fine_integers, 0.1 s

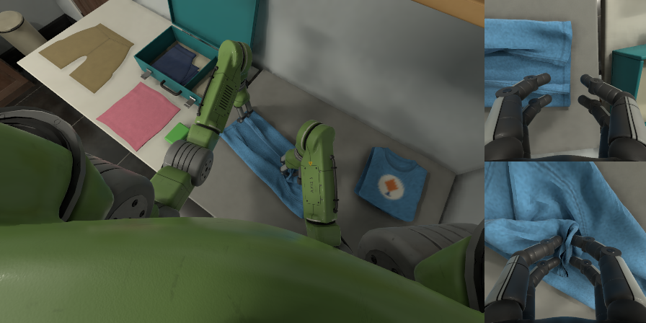R 348 -125 811, 0 0 -100, -11 99 0, 8, tips 18 -11 147, 18 13 147, -18 13 147, -18 -17 146. L 524 119 857, 1 0 -100, 60 80 0, 43, tips 18 29 147, 18 -29 147, -18 -29 147, -18 29 146. Base. Camera 86 11 1508, 34 7 -94, 20 -98 0
34827,-12485,81126,1713,-31365,-53,844,1811,-1104,14673,1842,1340,14656,-1842,1332,14669,-1842,-1673,14627,52392,11881,85661,9865,29767,12,4251,1815,2931,14672,1842,-2920,14663,-1842,-2890,14658,-1842,2885,14638,0,0,0

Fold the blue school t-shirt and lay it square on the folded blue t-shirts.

34826,-12485,81124,1713,-31367,-53,0,1811,-604,14673,1842,840,14656,-1842,832,14669,-1842,-1273,14627,52381,11878,85666,9866,29768,12,4239,1815,2937,14670,1842,-2927,14657,-1842,-2962,14653,-1842,2891,14632,1,-6,3
